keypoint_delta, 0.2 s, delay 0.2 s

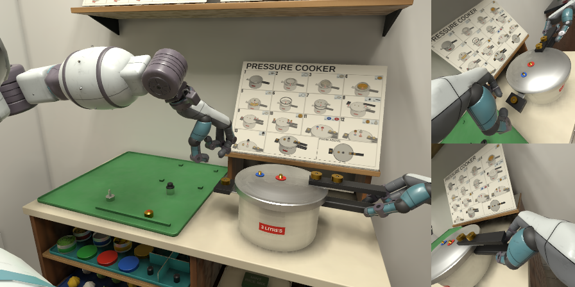R 363 346 588, -77 57 28, 33 0 94, 11, tips 23 36 153, 23 80 154, 9 55 78. L -4 282 702, 0 100 1, -76 1 -65, 18, tips 24 -31 133, 25 -85 135, 8 -54 93. Base. Camera 455, 0 32 95, 100 -1 0

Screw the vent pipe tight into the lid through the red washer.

R500500500503499510496499489t502529490i505470488m500500500 L401535524495499495502500501t500500500i500500500m500500499 B500500500
